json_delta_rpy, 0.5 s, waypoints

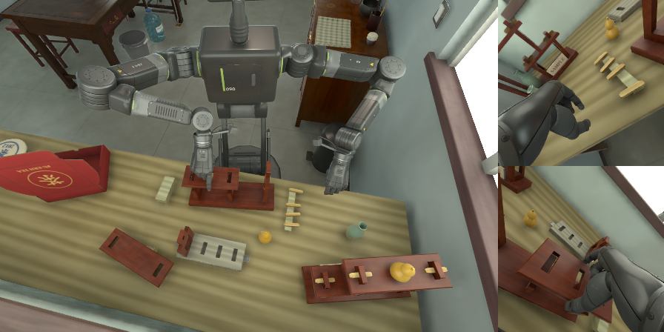R 403 -114 166, 0 1 -100, 100 -8 0, 56, tips 15 -1 124, 15 96 125, 7 45 62, -10 43 56, -22 42 51. L 415 337 73, 0 0 -100, -97 25 0, 11, tips 15 -28 124, 15 -65 125, 6 -43 74, -10 -40 66, -21 -39 60. Base. Camera 827 25 947, -51 0 -86, 2 100 -1

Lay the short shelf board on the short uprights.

{"right": {"position": {"x": -0.2, "y": 0.7, "z": -5.6}, "grip": 0.43, "thumb": {"thumb_x": -0.9, "thumb_y": 23.0, "thumb_z": 0.0}, "index": {"index_x": 0.9, "index_y": -22.1, "index_z": 1.0}, "middle": {"middle_x": 0.0, "middle_y": -0.8, "middle_z": 0.5}, "ring": {"ring_x": -0.1, "ring_y": 0.3, "ring_z": -0.2}, "little": {"little_x": 0.4, "little_y": 0.0, "little_z": 0.0}}, "left": {"position": {"x": 0.0, "y": -0.1, "z": 0.0}, "thumb": {"thumb_x": 0.1, "thumb_y": 0.2, "thumb_z": 0.0}, "index": {"index_x": -0.2, "index_y": -0.4, "index_z": 0.1}, "middle": {"middle_x": 0.0, "middle_y": 0.1, "middle_z": -0.2}, "ring": {"ring_x": 0.0, "ring_y": 0.0, "ring_z": 0.1}, "little": {"little_x": 0.2, "little_y": 0.1, "little_z": 0.2}}, "base": {"forward": 0.3, "left": 0.0, "turn_left": 0.0}}
